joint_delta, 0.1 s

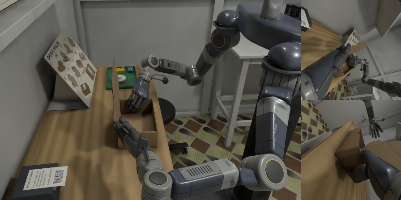R joints 56 34 -64 100 70 -69 -79, 504 -118 20, 52 16 -84, 1 98 19, 4, tips 12 40 120, 21 58 124, 4 59 123, -13 60 121, -27 63 109. L joints 52 63 -55 52 134 -100 18, 499 239 207, -55 -83 6, -81 55 21, 30, tips 56 -104 74, 27 -144 97, 4 -153 102, -18 -145 97, -40 -123 86. Torso joints 552. Base. Camera 595 849 678, -14 -84 -53, -99 16 0

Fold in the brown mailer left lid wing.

R493493494478493513482496t506517494i499488495m500497499r501498499l500500500 L474512503442507497525499t501500500i500500500m500500500r500500500l500500500 T499
